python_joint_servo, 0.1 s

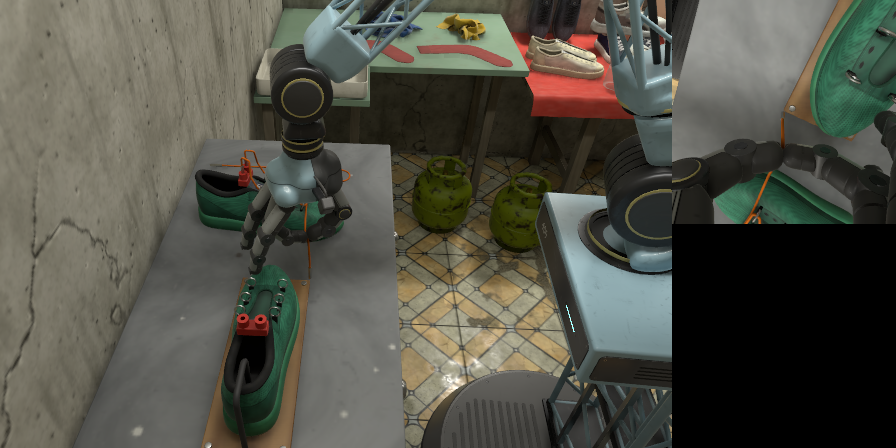R joints 11 17 19 120 -8 44 -13, 592 49 100, 0 0 -100, 90 43 0, 0, tips 0 -12 158, 30 94 176, 0 8 160, -30 94 176. Torso joints 523. Camera 481 700 701, 7 -75 -65, -99 -10 1
arm.servo_j([0.194, 0.304, 0.329, 2.087, -0.136, 0.773, -0.231])
arm.gripper.move(0.000)
arm.move_thumb(0.000, -0.012, 0.158)
arm.move_index(0.030, 0.094, 0.176)
arm.move_middle(0.000, 0.008, 0.160)
arm.move_ring(-0.030, 0.094, 0.176)
torso.move(0.523)

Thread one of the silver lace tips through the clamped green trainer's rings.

arm.servo_j([0.219, 0.268, 0.373, 2.111, -0.135, 0.786, -0.385])
arm.move_thumb(0.000, -0.008, 0.156)
arm.move_index(0.030, 0.095, 0.176)
arm.move_middle(0.000, 0.001, 0.156)
arm.move_ring(-0.030, 0.095, 0.176)
